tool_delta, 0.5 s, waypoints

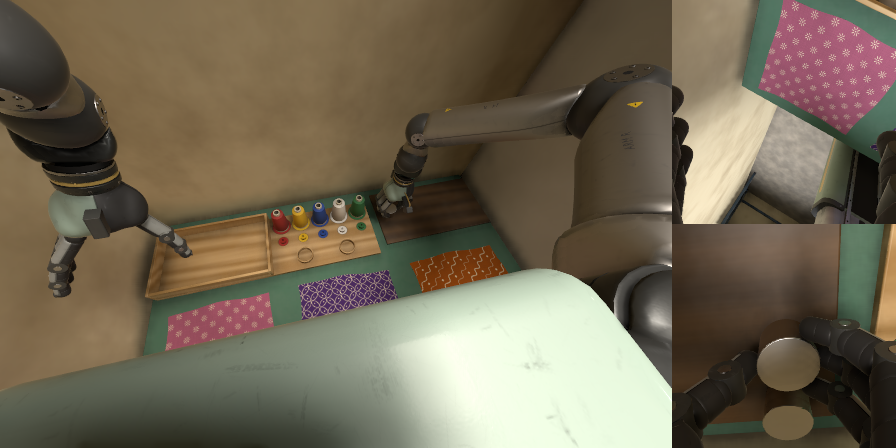R 193 648 438, -1 100 1, -98 -1 -21, 37, tips 0 -25 144, 23 19 145, 0 29 147, -23 19 145. L -336 348 129, -22 91 -36, 82 37 43, 126, tips 0 76 145, 23 -74 147, 0 -74 147, -23 -74 147. Base. Head -12 60. Camera 1496, 0 87 50, 100 0 0

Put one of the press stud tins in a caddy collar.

R523508467500500501485t500510497i500499499m500485497r500498499 L500500500 B500500500 E502497
